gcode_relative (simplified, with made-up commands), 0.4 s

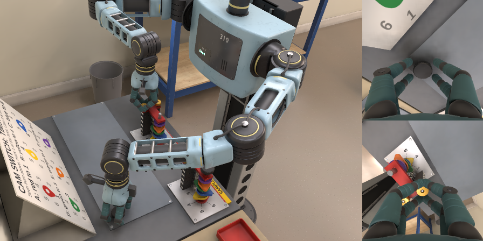R 334 -70 141, 0 0 -100, 78 -63 0, 0, tips 19 -2 128, 19 5 131, -19 5 130, -19 -5 130. L 574 174 29, 0 0 -100, -76 -65 0, 38, tips 19 27 131, 19 -27 131, -19 -28 131, -19 28 131. Camera 853 699 887, -50 -56 -65, -79 60 9

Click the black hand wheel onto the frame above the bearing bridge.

T1 G91 G1 X-1.3 Y2.3 Z-0.7 A-0.1 B0.0 C-50.1 S0.0
T2 G91 G1 X-0.3 Y-0.1 Z0.1
